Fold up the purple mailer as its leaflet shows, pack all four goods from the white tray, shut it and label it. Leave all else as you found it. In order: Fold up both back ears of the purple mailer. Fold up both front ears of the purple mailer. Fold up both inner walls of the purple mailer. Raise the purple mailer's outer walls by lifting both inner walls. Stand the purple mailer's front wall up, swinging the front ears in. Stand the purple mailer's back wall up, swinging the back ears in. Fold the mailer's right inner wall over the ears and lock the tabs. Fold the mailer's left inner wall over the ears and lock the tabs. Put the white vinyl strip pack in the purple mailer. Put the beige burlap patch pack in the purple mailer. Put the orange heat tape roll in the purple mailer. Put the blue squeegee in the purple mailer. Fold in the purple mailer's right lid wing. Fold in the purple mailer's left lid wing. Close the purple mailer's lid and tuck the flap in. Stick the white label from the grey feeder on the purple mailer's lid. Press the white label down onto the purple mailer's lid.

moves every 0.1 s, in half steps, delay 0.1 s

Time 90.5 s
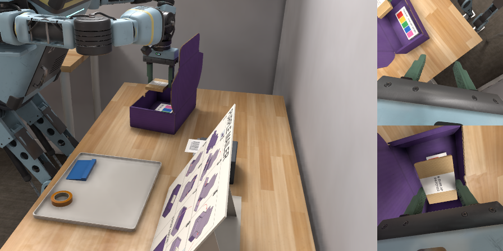C526 R486630598499600500405500530063e445570533 L479608665487591460452530583060e451578753

R520528555
R512554527e512522527
R505576512
R502590504
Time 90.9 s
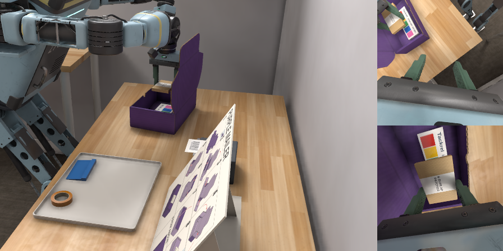C526 R488641606500600500405500530063e449576541 L479608665487591460452530583060e451578753

R502592500
R500574498
R500546500500500500517
R500522500
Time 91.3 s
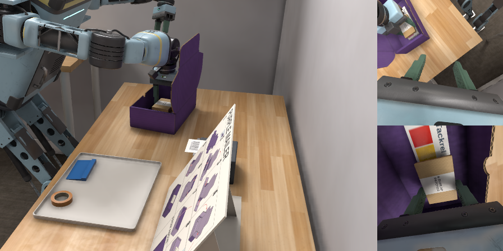C526 R488656606500600500405500530064e449585542 L479608665487591460452530583060e451578753

hold
hold
hold
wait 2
R500454500e502468496
